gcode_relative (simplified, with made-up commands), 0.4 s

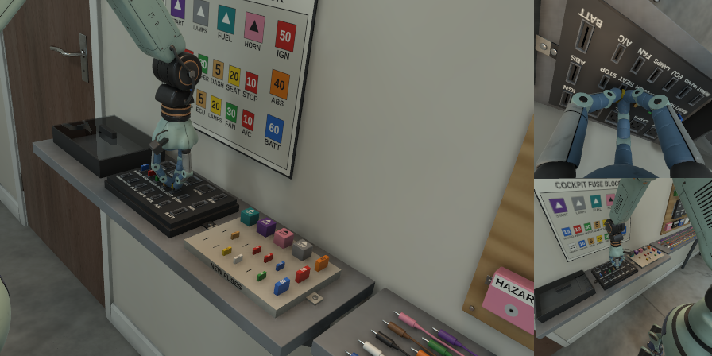R 452 -95 56, 0 0 -100, 27 96 0, 0, tips 0 -11 145, 5 5 144, -5 4 144. Base. Camera -297 -698 552, 80 40 -44, 49 -86 11

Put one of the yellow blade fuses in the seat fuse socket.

G91 G1 X-0.4 Y0.4 Z-2.5 A0.0 B0.0 C0.0 S24.2
